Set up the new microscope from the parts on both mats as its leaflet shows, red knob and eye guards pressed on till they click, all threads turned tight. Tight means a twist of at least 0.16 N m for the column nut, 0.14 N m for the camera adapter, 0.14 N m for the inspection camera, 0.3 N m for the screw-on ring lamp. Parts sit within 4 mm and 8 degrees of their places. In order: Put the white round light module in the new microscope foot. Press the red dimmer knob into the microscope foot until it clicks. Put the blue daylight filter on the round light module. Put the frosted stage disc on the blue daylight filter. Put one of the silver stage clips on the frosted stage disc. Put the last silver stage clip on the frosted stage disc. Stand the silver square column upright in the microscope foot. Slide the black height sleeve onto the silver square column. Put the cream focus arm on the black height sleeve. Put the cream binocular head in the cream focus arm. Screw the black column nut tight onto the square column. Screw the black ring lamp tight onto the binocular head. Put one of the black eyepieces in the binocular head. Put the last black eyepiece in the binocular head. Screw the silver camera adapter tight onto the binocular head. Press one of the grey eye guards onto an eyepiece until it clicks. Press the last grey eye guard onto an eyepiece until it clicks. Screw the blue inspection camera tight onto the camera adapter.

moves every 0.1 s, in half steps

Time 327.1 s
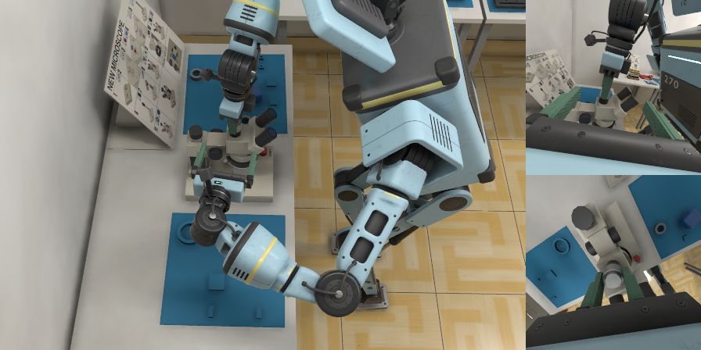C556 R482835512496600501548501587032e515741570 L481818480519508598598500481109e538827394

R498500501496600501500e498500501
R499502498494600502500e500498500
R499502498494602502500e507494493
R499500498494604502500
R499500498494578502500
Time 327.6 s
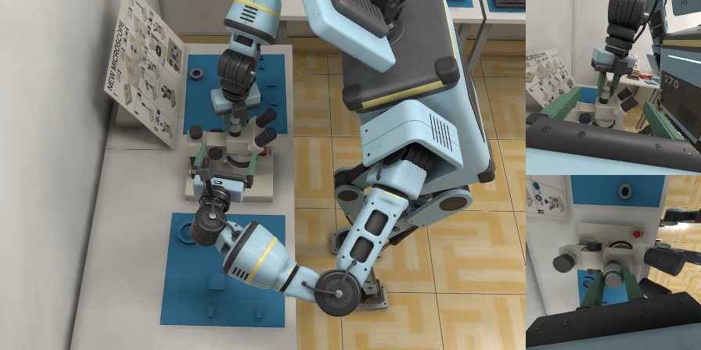C556 R482835512496600501598504521032e517739568 L481818480519508598598500481109e538827394

R499500498497534502500
hold
hold
R500502500498500501510
R500502500498500501509
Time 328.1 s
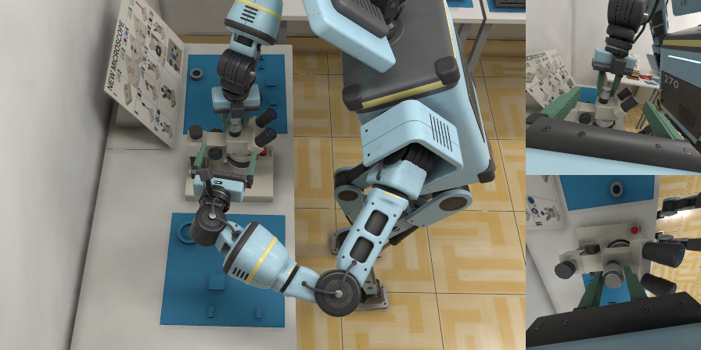C556 R482835512496600501599504513042e518738567 L481818480519508598598500481109e538827394

hold
hold
R500500500500490500500e493506507
R502500499503452501500e464530539
R500500500504414499500e441556562
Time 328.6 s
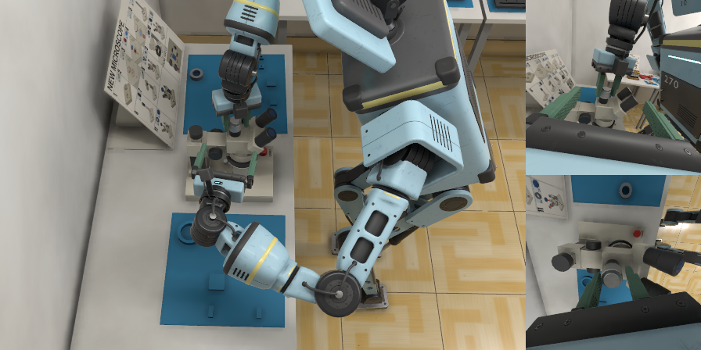C556 R482835511496600501593504537041e514741571 L481818480519508598598500481109e538827394

R497500502504400499500
R497500499504398502500
R501498497504398502500
R502500499504398499500
R500500500504400499500
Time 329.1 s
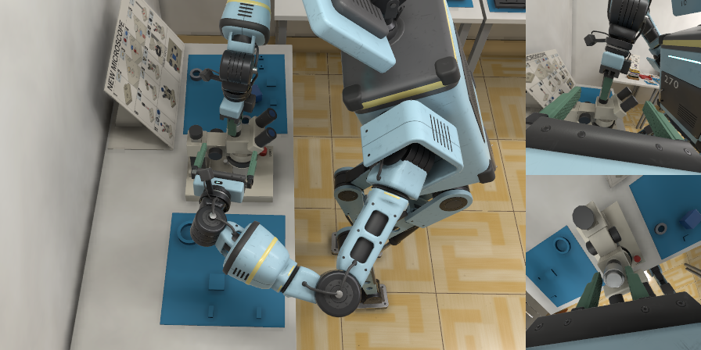C556 R482835511496600500521501598041e506752580 L481818480519508598598500481109e538827394

R498500501506400501500
R500500500506398501500
R502502499504398499500
R500500500504398499500
R500500500504398499500e492518506
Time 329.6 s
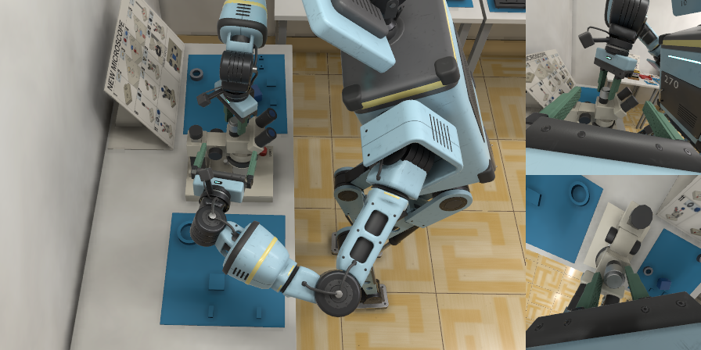C556 R482835511496600501430497572041e501760583 L481818480519508598598500481109e538827394

R500500500506398501500
R500500500504398502500
R500500500504398499500
R500500500504398499500
R500502500504398499500e493518505
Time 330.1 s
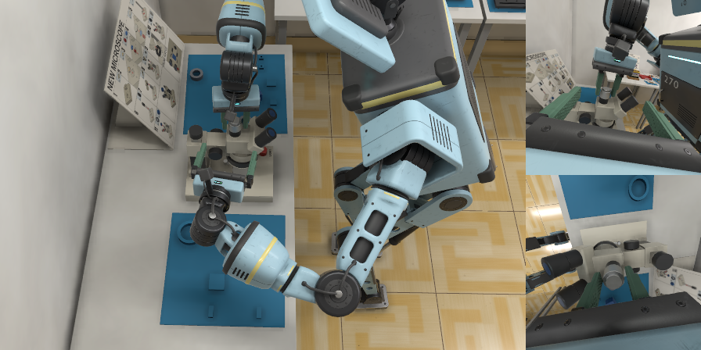C556 R482835511496600500404496472041e499766586 L481818480519508598598500481109e538827394

R500500500504398499500
R500500500506398501500
R500500500506398501500
R500500500504398499500e497512502
R500500500504398499500
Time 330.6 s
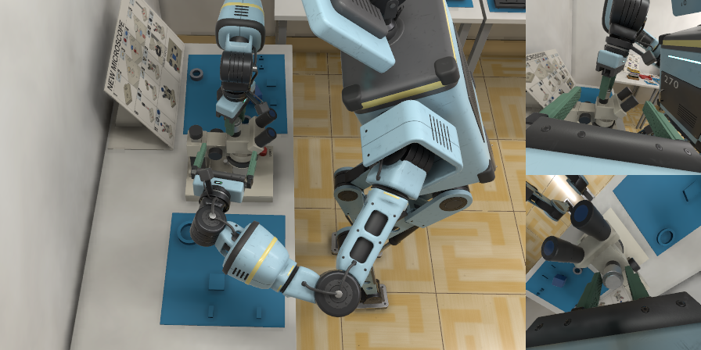C556 R482835511496600501461499408041e498770586 L481818480519508598598500481109e538827394

R500500500506398501500
R500500500503408501500
R500500500502446499500
hold
hold
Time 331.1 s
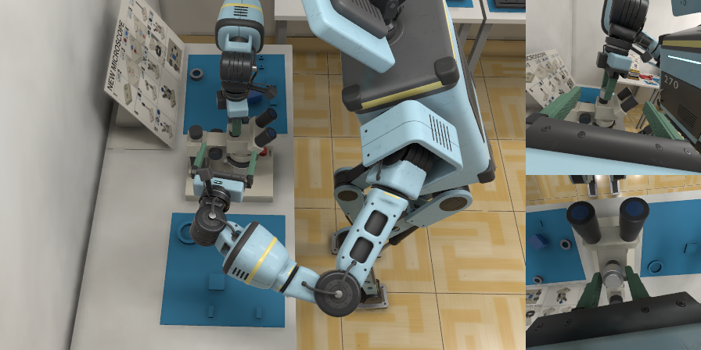C556 R482835512496600500513501401041e497773587 L481818480519508598598500481109e538827394

R500500500501500502494
hold
R500500500500500500494
R500500500500500500494
hold
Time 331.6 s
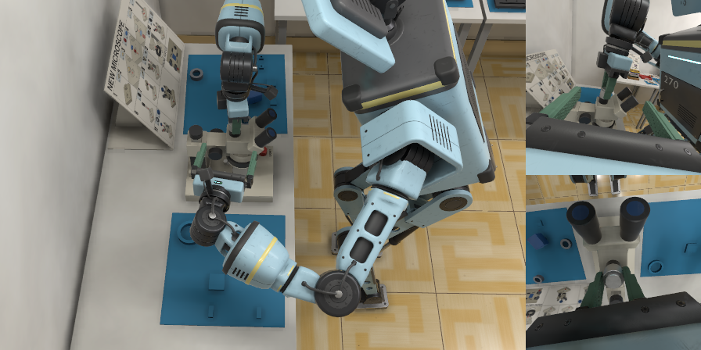C556 R482835512495600501513501401033e497773587 L481818480519508598598500481109e538827394

R500500500500500500494
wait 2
R502500499500510500500
R502500499497548499500e502490496
R500500500494584499500
R500500500494600499500
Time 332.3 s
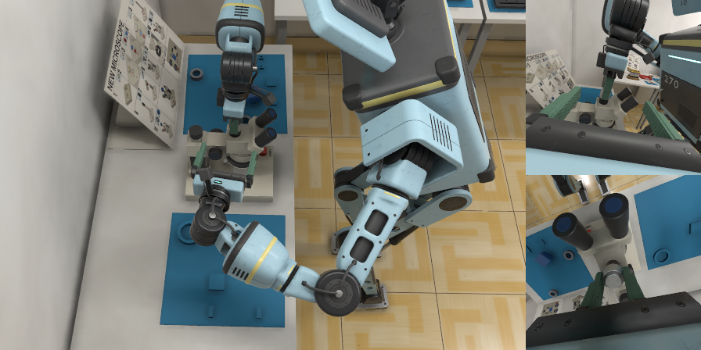C556 R482835512495600501479500402033e497771586 L481818480519508598598500481109e538826394

R500500500494602499500e506480498
R502500499494602499500
R500500500496600501500
R500500500494600502500
R500500500494602502500
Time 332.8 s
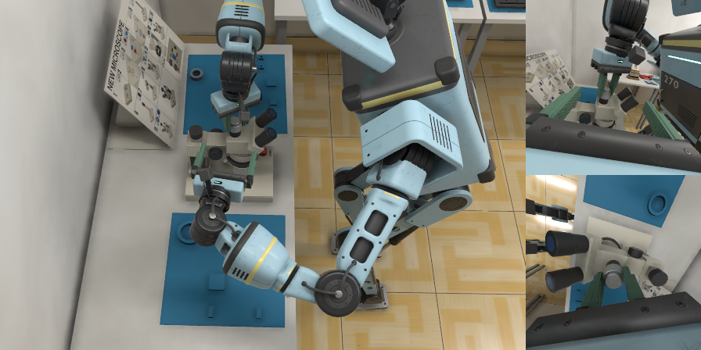C556 R482835512496600501407497463033e499767585 L481818480519508598598500481109e538827394

R500500500494600502500e507480495
R499500498496600501500
R499500498496602501500
R500500500494602502500e510476493
R500500500494602502500
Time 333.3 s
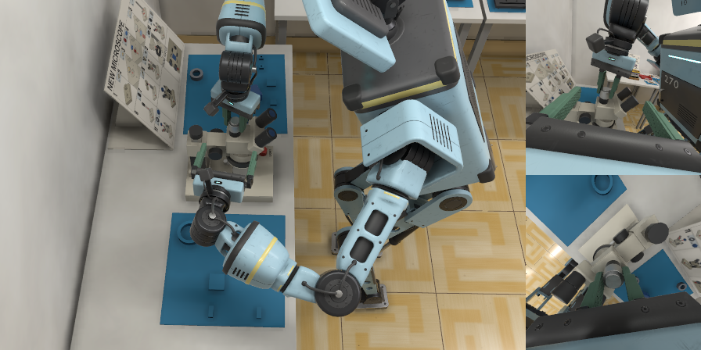C556 R482835512496600500417496556033e501761584 L481818480519508598598500481109e538827394

R500500500496602501500
R500500500496602501500
R500500500496600501500e514472488
R502500499496600501500
R502500499496602501500
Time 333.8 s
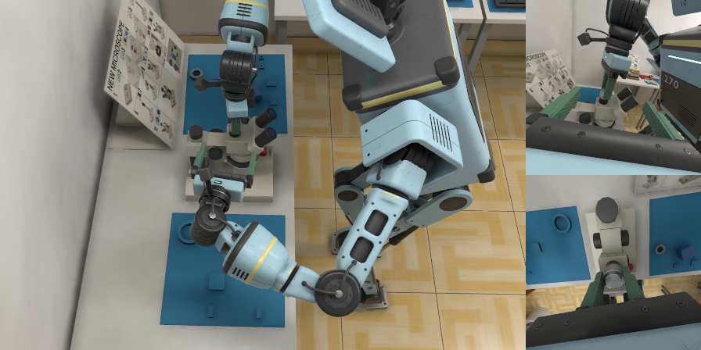C556 R482835512495600501499499600033e504755581 L481818480519508598598500481109e538827394

R500500500494602499500
R500500500494602499500
R500500500496602501500
R500500500496602501500e523470480
R500500500494600502500
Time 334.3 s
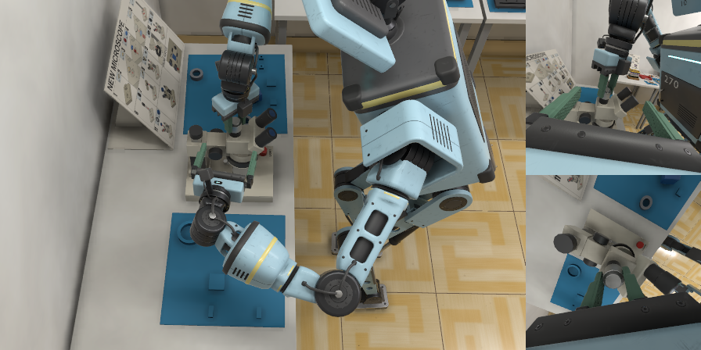C556 R482835512496600501582503556033e508748577 L481818480519508598598500481109e538827394

R500500500494600502500
R500500500496600501500
R499500498496592501500
R499500498497554502500
R500500500498518501500
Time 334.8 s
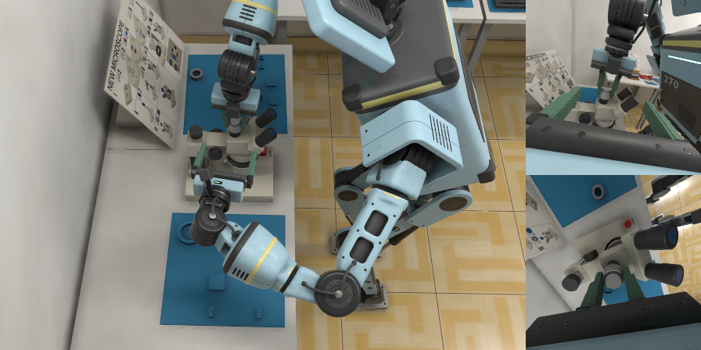C556 R482835511496600501598504479033e514742571 L481818480519508598598500481109e538827394

hold
hold
R500500500499498503510
R500500500499498503508
R500500500500500500500
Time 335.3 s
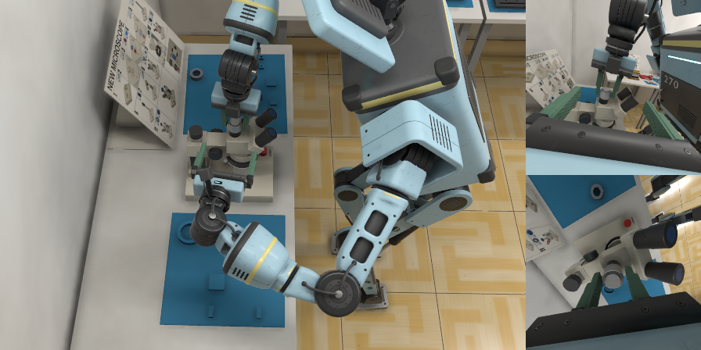C556 R482835512495600500597505478040e514742571 L481818480519508598598500481109e538827394

hold
R500500500500490500500
R500500500503452501500
R500500500503416501500
R499500498503400501500
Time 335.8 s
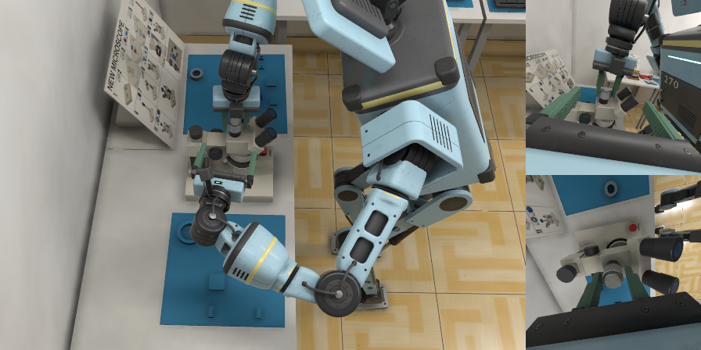C556 R482835511496600500599504512041e511744574 L481818480519508598598500481109e538827394

R500500500506398501500
R500500500506398501500
R500500500504398499500
R500500500504398499500
R500500500506398501500e486522512
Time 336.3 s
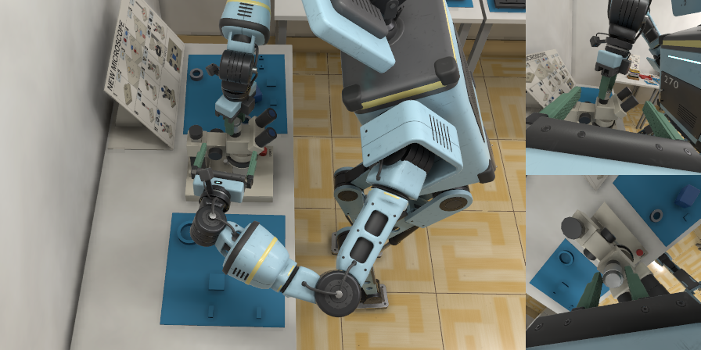C556 R482835512496600500536501593041e505753581 L481818480519508598598500481109e538827394

R500500500506398501500
R500500500504398499500
R500500500504398499500
R500500500503398501500e490520510
R500500500503398501500
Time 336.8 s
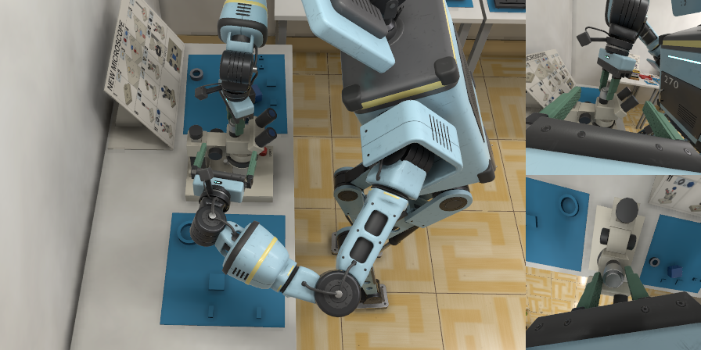C556 R482835512496600500443497582041e501760584 L481818480519508598598500481109e538827394

R500500500506398501500
R500502500506398501500
R499500498504398499500e493516505
R500500500504398499500
R502500499506398501500
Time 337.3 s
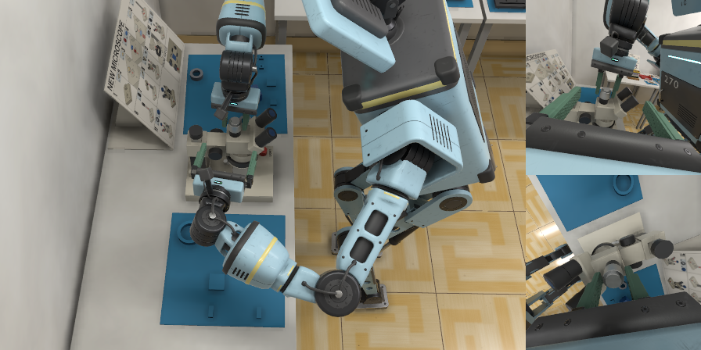C556 R482835512496600500400496507041e499764585 L481818480519508598598500481109e538827394

R500502500506398501500
R500500500504398499500
R500500500504398499500e496512505
R500500500504398499500
R500500500504398499500
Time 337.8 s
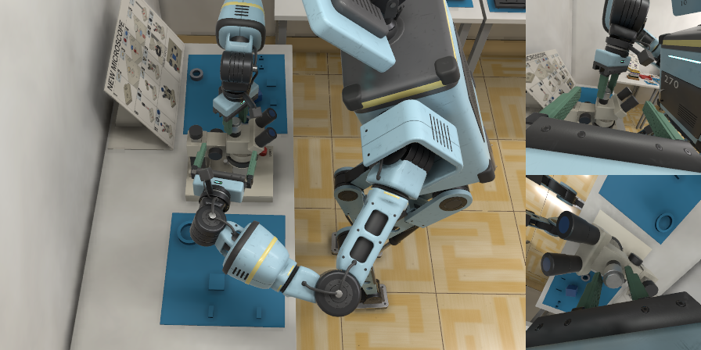C556 R482835511496600501438498421041e498769586 L481818480519508598598500481109e538827394

R500500500503408501500
R498500501503446501500
hold
R502500499500498500500
R500500500500500500494
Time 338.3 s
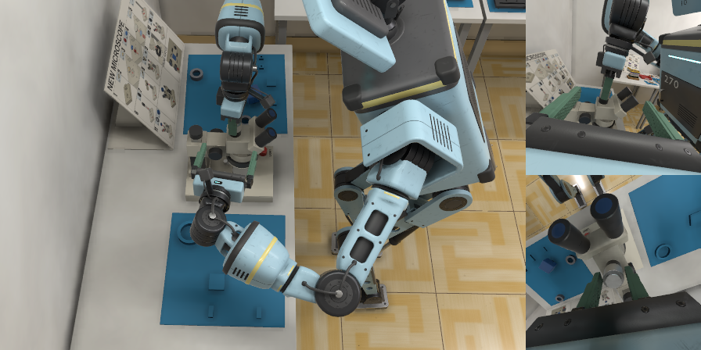C556 R482835511496600500478499402041e497772587 L481818480519508598598500481109e538827394

hold
R500500500500500500494
R502500499500500500494
hold
hold
R500500500500510500494
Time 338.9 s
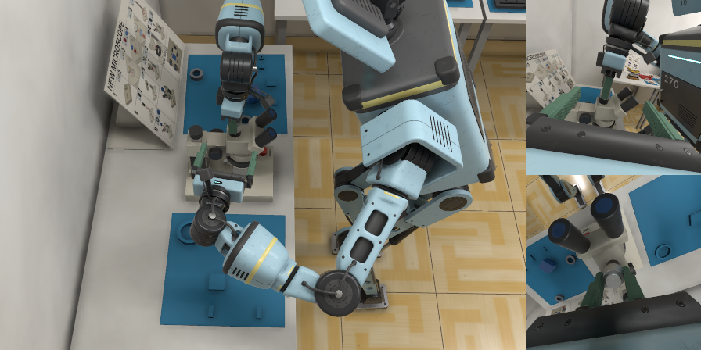C556 R482835512496600501478500402033e497772586 L481818480519508598598500481109e538827394

R500500500497548499500
R500500500496584501500e506482501
R500500500496596501500
R500500500494598499500
R500500500493600500500
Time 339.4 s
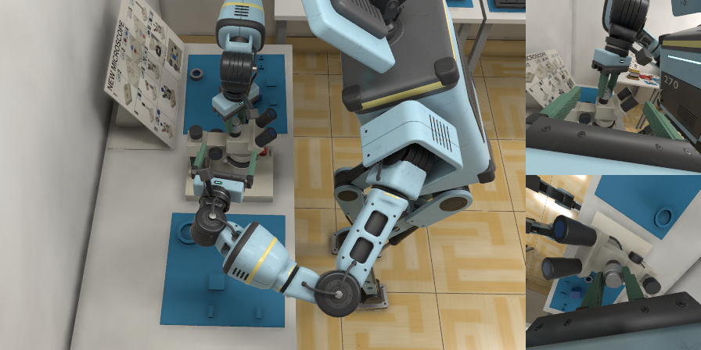C556 R482835512496600501419497441033e498768586 L481818480519508598598500481109e538827394

R500500500494600502500
R500500500496600501500e507478493
R499500498496600501500
R499500498494600502500
R500500500494600502500
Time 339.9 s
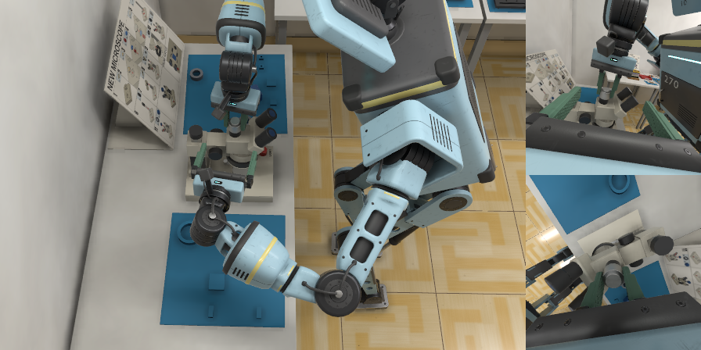C556 R482835512496600501406496533033e500764585 L481818480519508598598500481109e538827394

R500500500496600501500e511474495
R500500500496600501500
R500500500496600501500
R500500500496600501500
R500500500496600501500
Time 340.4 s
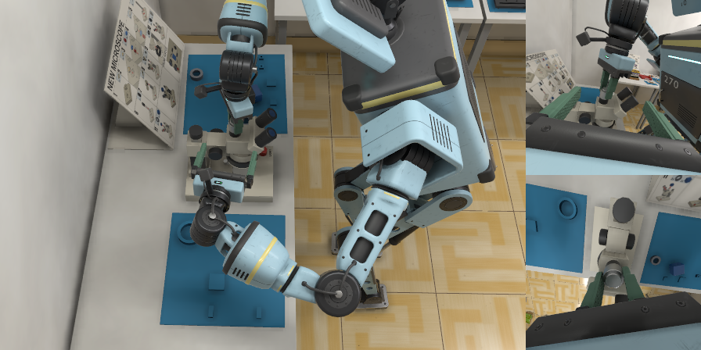C556 R482835512496600501473498596033e502757583 L481818480519508598598500481109e538827394

R500500500496600501500e515472487
R500500500496600501500
R500500500496600501500
R500500500496600501500
R500500500494600502500
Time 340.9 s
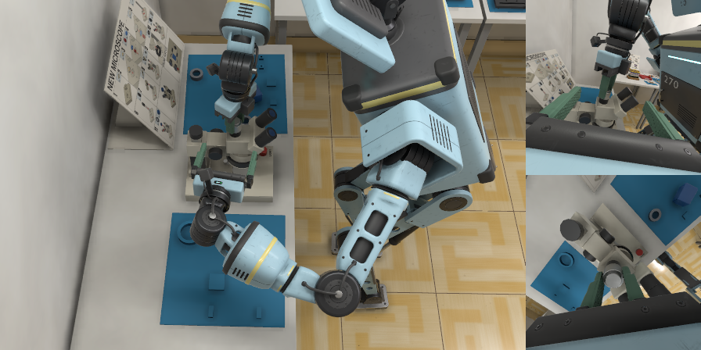C556 R482835512496600501564502577033e506751579 L481818480519508598598500481109e538827394

R500500500494600502500
R499500498494600502500e523470480
R499500498494600499500
R499500498496590501500
R500500500497554502500
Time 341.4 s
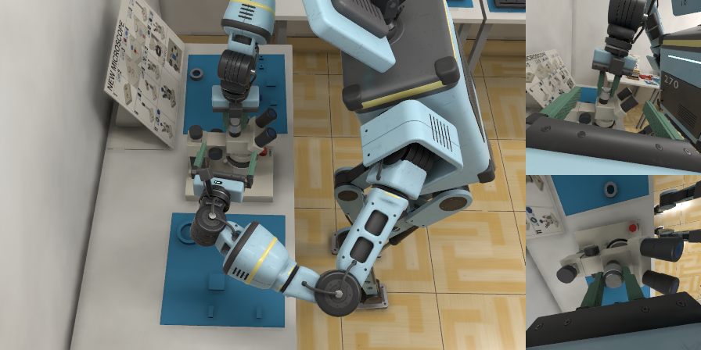C556 R482835512496600501600504495033e512744573 L481818480519508598598500481109e538827394

hold
hold
R500500500500500500510
R500500500500500500508
hold
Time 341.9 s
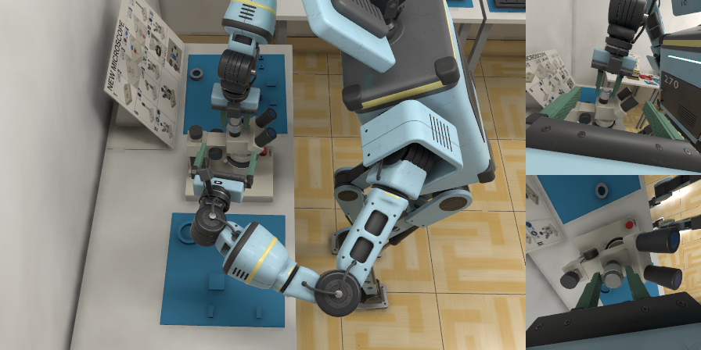C556 R482835512496600501599504487040e512743573 L481818480519508598598500481109e538827394

R500500500501472502500
R500500500503432501500
R500500500503408501500
R497500499503402501500
R500500500506402501500
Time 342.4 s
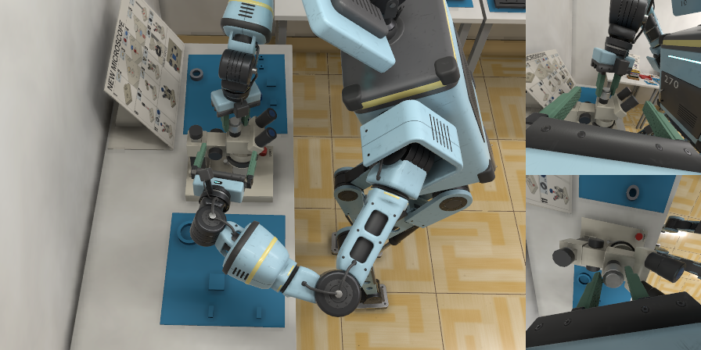C556 R482835511496600500588504548041e508748577 L481818480519508598598500481109e538827394

R500500500506402501500
R500500500504402499500
R500500500504402499500e486522512
R500500500504400499500
R502500499506400501500
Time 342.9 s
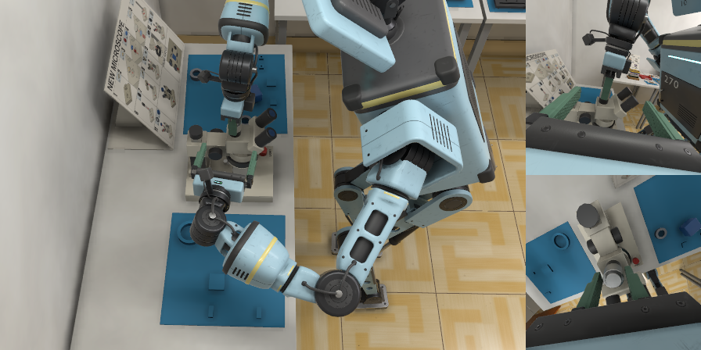C556 R482835512496600500512500599041e504755581 L481818480519508598598500481109e538827394

R500502500504402502500
R500500500503402501500
R500500500504402499500e492518506
R500500500504400499500
R500500500506400501500
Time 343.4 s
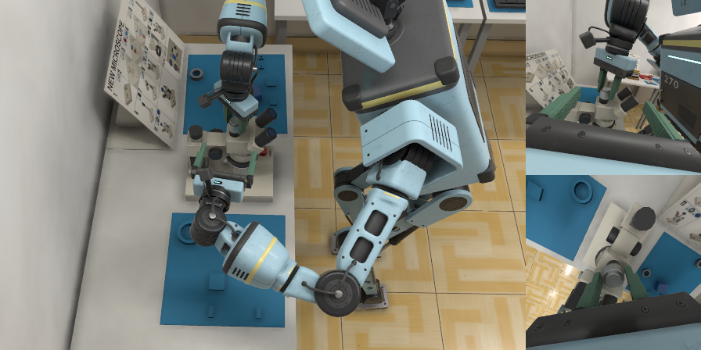C556 R482835511496600500426497567041e501761584 L481818480519508598598500481109e538827394

R500500500506402501500
R500500500504402499500
R500500500504402499500e495514506
R500500500503400501500
R500500500504400499500
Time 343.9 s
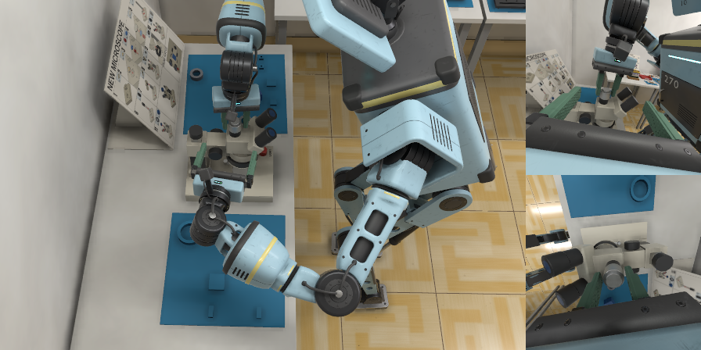C556 R482834511495600500402496479041e499766586 L481818480519508598598500481109e538826394

R500502500506402501500
R500500500506402501500
R500500500503428501500
R500500500500468500500
hold
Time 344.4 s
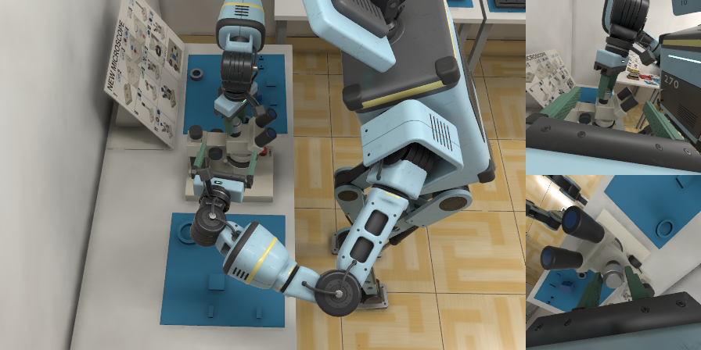C556 R482835512495600500440497420041e497770587 L481818480519508598598500481109e538827394

R500500500500500500494
hold
R500500500500500500494
hold
hold
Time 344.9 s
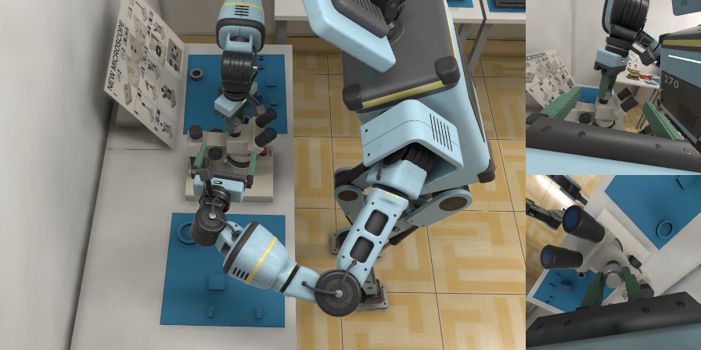C556 R482835512495600500440497420033e497770587 L481818480519508598598500481109e538827394

R500500500500526500500e503490493
R500500500497568499494
R500500500496592501500
R500500500494596499500e505482494
R500500500494598499500
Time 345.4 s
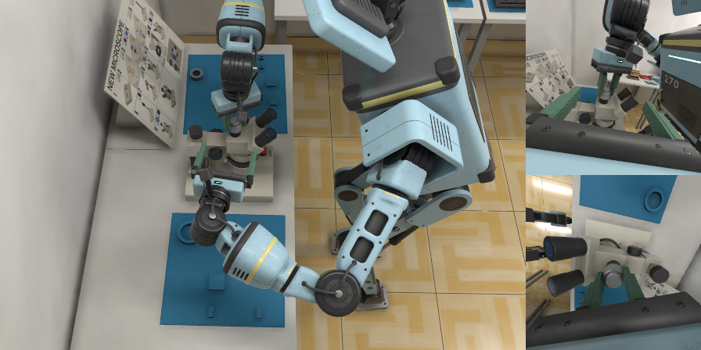C556 R482835512496600501405496470033e499767586 L481818480519508598598500481109e538827394

R500500500496598501500
R500500500496598501500
R500500500494598499500e508478494
R502500499496598501500
R502500499496598501500
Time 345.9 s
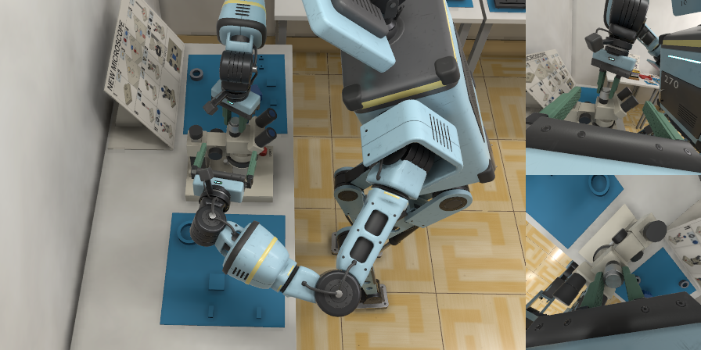C556 R482835512495600501420496559033e501761584 L481818480519508598598500481109e538827394

R500500500494598499500
R500500500494598499500
R502500499496598501500
R502500499496598501500e515472490
R502500499494598499500
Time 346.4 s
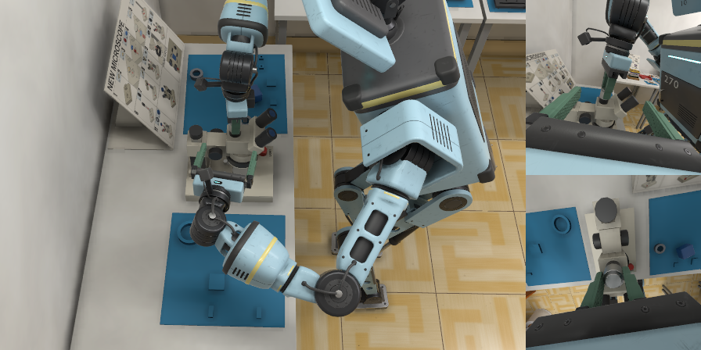C556 R482835512495600501501499600033e503756582 L481818480519508598598500481109e538827394

R502500499494598499500
R500500500496598501500
R500500500496598501500
R500500500494598502500e520470484
R500500500494598502500
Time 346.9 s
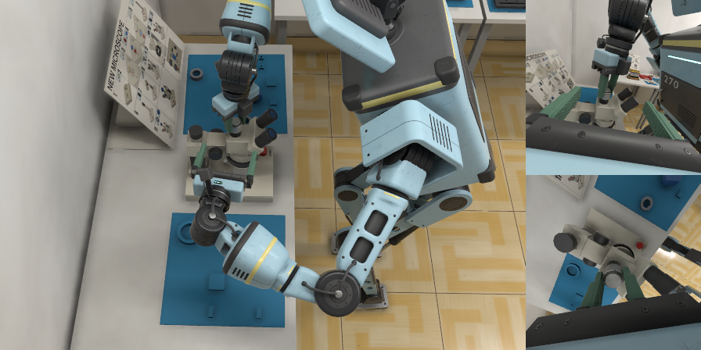C556 R482835512496600501581503558033e507749578 L481818480519508598598500481109e538827394

R499500498496572501500
R499500498498534501500
hold
hold
R497500499498522501500
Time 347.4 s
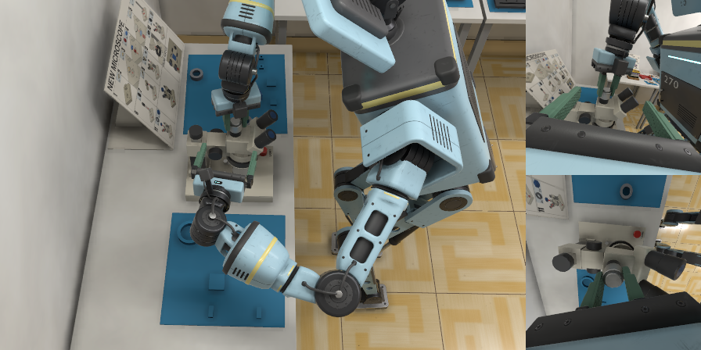C556 R482835512496600501596504529033e509746576 L481818480519508598598500481109e538827394

R497500499498540501500
R499500498498528501500
R499500498498510501500
R497500499498504501500
hold
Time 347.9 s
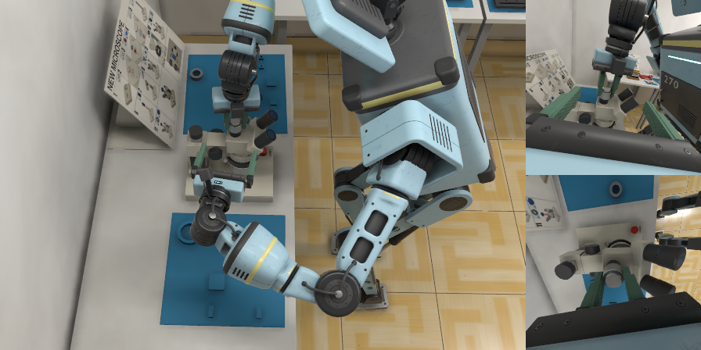C556 R482835512496600501599504511033e510745575 L481818480519508598598500481109e538827394

R500500500498502501511
hold
hold
R500500500
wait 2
R500484500
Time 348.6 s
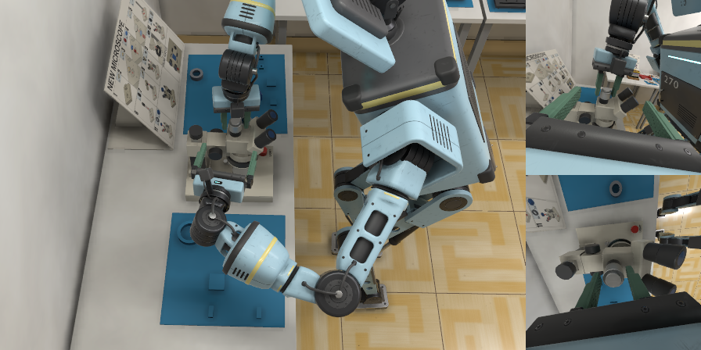C556 R482835512495600500599505510044e511745575 L481818480519508598598500481109e538827394

R500462500
R502438503502490499500
R506424508502476499510
R504434517503452501500
R501458526506428501500e485514549
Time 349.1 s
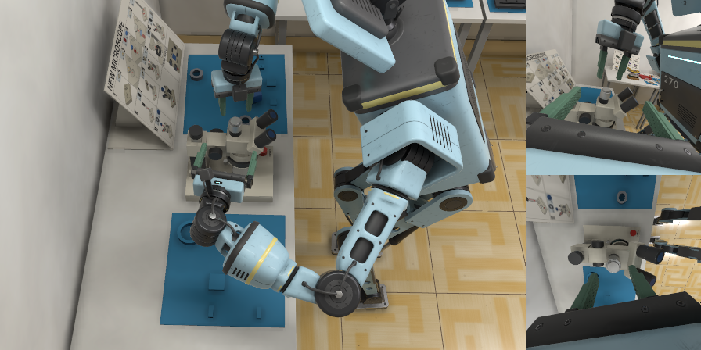C556 R482819513495600500595504530054e513740581 L481818480519508598598500481109e538827394

R498484533507416503500e474528551
R496504534507412503500e480524545
R500516532505410504500e484524540
R499524530503410505500e485528542
R497532531503412505500e485530546
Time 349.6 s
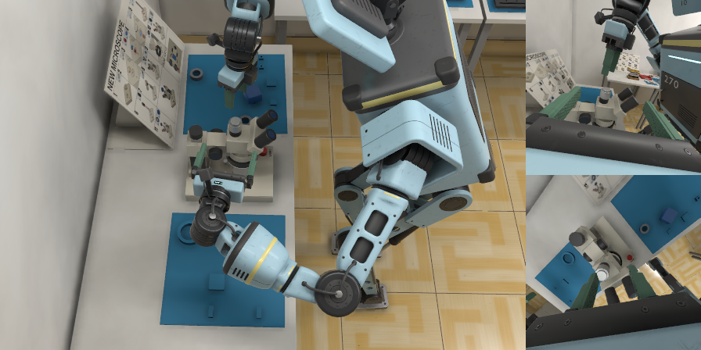C556 R482820522492600500541503591054e508748594 L481818480519508598598500481109e538827394

R497534531503412505500e485532546
R497538528502410506500e487536548
R497542528499410506500e489540551
R499544530499412506500
R499546530499412506500
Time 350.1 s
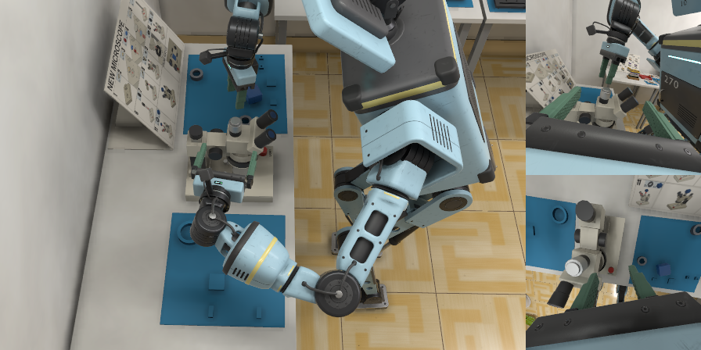C556 R482831531489599492458502591054e505758607 L481818480519508598598500481109e538827394

R499548530496410505500
R499550530496410505500e498550550
R500550529496410505500e500546543
R500552529495410503500
R501556530494412502500
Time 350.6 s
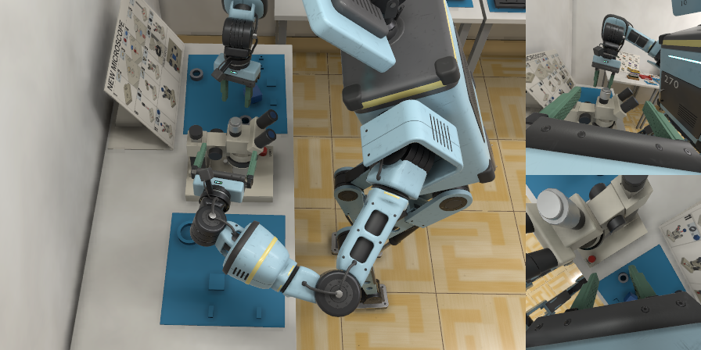C556 R482845539497598482404502527054e504773620 L481818480519508598598500481109e538827394

R503556532494412502500
R503556532493410500500
R503558532494410499500e501546516
R503560532494410499500e498542504
R504560534496410498500e496544498
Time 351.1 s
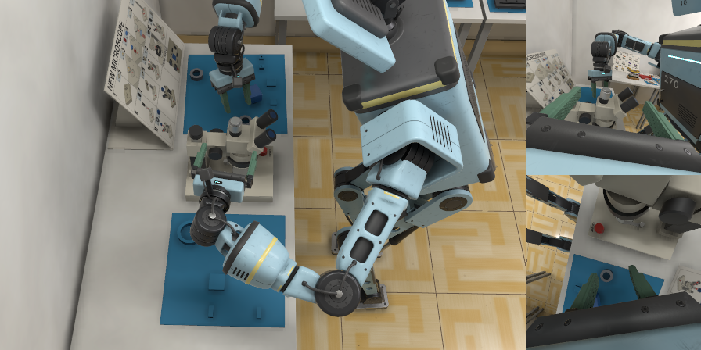C556 R483861548515597481417502445054e505787626 L481818480519508598598500481109e538827394

R502562535495410496500e494544492
R502564535495412496500e493540486
R503566537497414495500e492538481
R504562534499420496500
R504548524499444498500
